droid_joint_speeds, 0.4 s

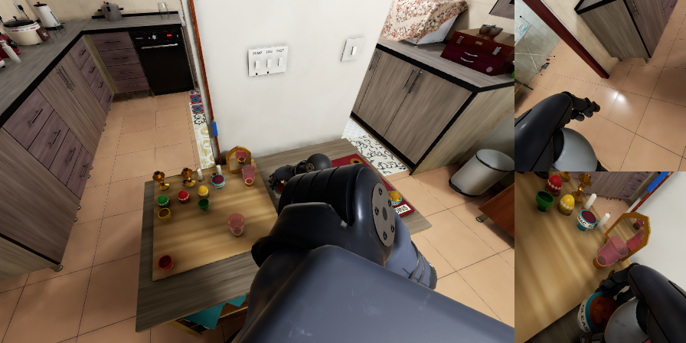R joints -40 18 53 116 54 -64 -21, 238 -532 105, 0 1 -100, 97 -25 0, 51, tips 16 14 125, 21 79 125, 4 80 126, -13 73 122, -28 75 110. L joints 60 92 -67 141 52 -69 69, 400 340 297, 0 0 -100, -98 -20 0, 96, tips 15 12 123, 21 -106 124, 4 -106 125, -13 -107 122, -28 -104 102. Torso joints 815. Base. Head -61 47. Camera 89 -70 726, 33 -60 -73, -88 -48 0

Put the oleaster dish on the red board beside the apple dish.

[-0.09, -0.18, 0.43, -0.24, 0.01, 0.10, 0.10, 0.62, 0.000, 0.000, 0.000, 0.000, 0.000, 0.000, 0.000, 0.000, 0.000, 0.000, 0.000, 0.000, 0.000, 0.000, 0.000, 0.01, 0.00, 0.01, 0.00, 0.01, -0.01, -0.01, 0.00, 0.000, 0.000, 0.000, 0.000, 0.000, 0.000, 0.000, 0.000, 0.000, 0.000, 0.000, 0.000, 0.000, 0.000, 0.000, -0.003, 0.000, 0.000, 0.000, 0.00, 0.00]
